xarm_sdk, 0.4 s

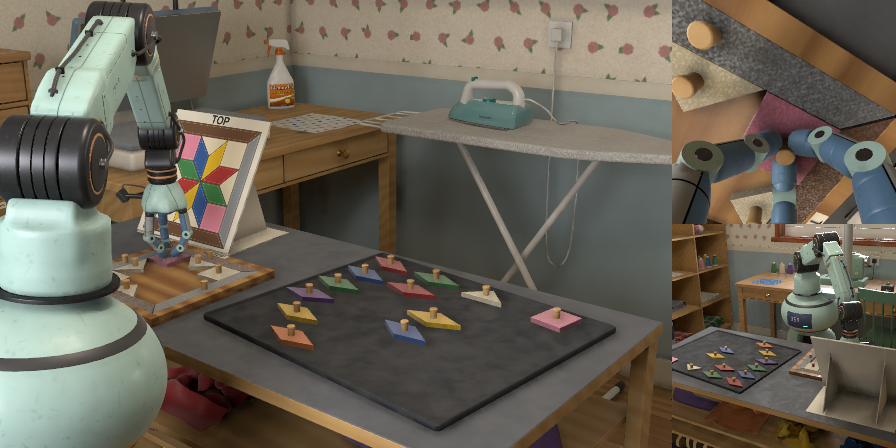R 467 401 812, 0 1 -100, 100 -1 0, 8, tips 0 -11 146, 10 6 146, -11 7 146. Base. Camera -631 -1018 1413, 72 63 -30, 65 -76 -2
arm.set_servo_cartesian([466.6, 400.9, 812.0, 179.9, -0.8, 89.6])
arm.set_gripper_position(46)
arm.move_thumb(0.0, -10.5, 146.0)
arm.move_index(10.2, 6.4, 145.9)
arm.move_middle(-11.2, 6.9, 145.5)
base.move(0.0, 0.0, 0.0)

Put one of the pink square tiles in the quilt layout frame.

arm.set_servo_cartesian([466.6, 400.9, 814.9, 179.8, -0.8, 89.6])
arm.set_gripper_position(64)
arm.move_thumb(0.0, -12.6, 146.0)
arm.move_index(12.5, 7.9, 145.9)
arm.move_middle(-13.3, 8.5, 145.7)
